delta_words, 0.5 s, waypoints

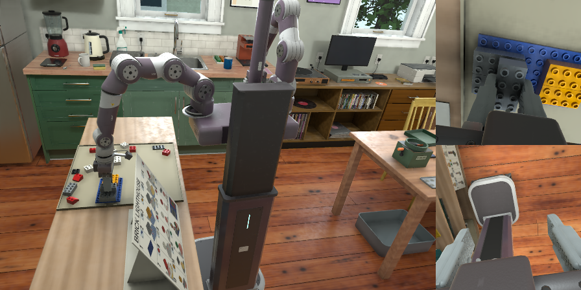R 237 563 1557, 0 100 0, 96 0 28, 94. L -382 809 1020, 0 100 0, -19 0 98, 30. Base. Camera 866, 4 50 87, 100 -8 0

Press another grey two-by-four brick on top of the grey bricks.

R right 0 L left 1 down 4 near 1 ccw 1 close 30 B500500500
